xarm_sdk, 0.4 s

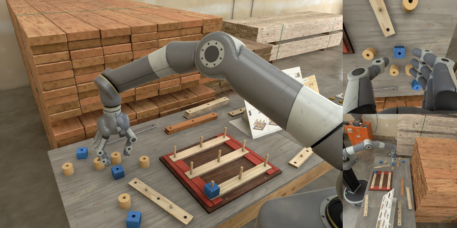R 617 462 114, -2 3 -100, -25 97 4, 55, tips 0 -40 176, 30 38 178, 0 38 178, -30 39 178. Base. Camera -167 426 701, 85 -19 -48, -22 -98 0
arm.set_servo_cartesian([617.3, 462.2, 114.5, 177.9, -0.7, -165.5])
arm.set_gripper_position(309)
arm.move_thumb(0.0, -40.2, 176.0)
arm.move_index(30.3, 38.4, 178.4)
arm.move_middle(0.0, 38.5, 178.2)
arm.move_ring(-30.3, 38.7, 178.0)
base.move(0.0, 0.0, 0.0)

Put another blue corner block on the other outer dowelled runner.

arm.set_servo_cartesian([621.9, 466.8, 88.4, 177.6, 0.0, -165.4])
arm.set_gripper_position(310)
arm.move_thumb(0.0, -40.2, 175.8)
arm.move_index(30.3, 38.3, 178.5)
arm.move_middle(0.0, 39.0, 177.8)
arm.move_ring(-30.3, 38.6, 178.4)
base.move(-0.2, 0.0, 0.0)
